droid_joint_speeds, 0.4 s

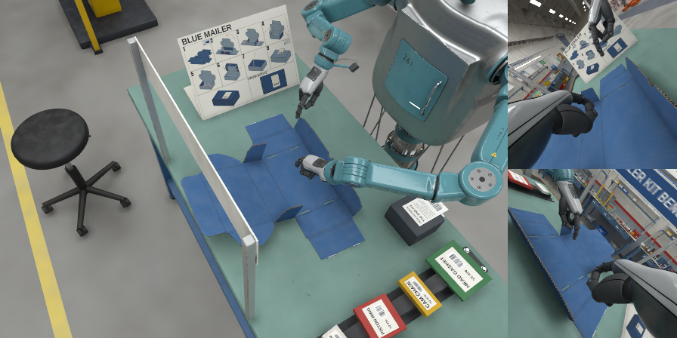R joints 37 44 -48 137 27 -91 52, 400 -154 149, 2 1 -100, 97 23 2, 0, tips 33 78 94, 29 109 121, 5 40 64. L joints 71 33 -79 81 94 -43 -38, 541 76 106, 9 -12 -99, -29 95 -14, 0, tips 32 -78 94, 29 -105 123, 6 -40 64. Torso joints 353. Base. Camera 1007 574 1135, -27 -49 -83, -88 48 0

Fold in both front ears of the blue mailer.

[0.11, -0.01, 0.15, -0.16, 0.13, -0.13, 0.07, 1.00, 0.000, 0.000, 0.000, 0.000, 0.000, 0.000, 0.000, 0.000, 0.000, 0.27, 0.53, -0.23, 0.95, -1.12, -0.14, 2.17, 1.00, 0.000, 0.000, 0.000, -0.002, -0.003, -0.002, 0.000, 0.000, 0.000, -0.001, 0.000, 0.000, 0.000]
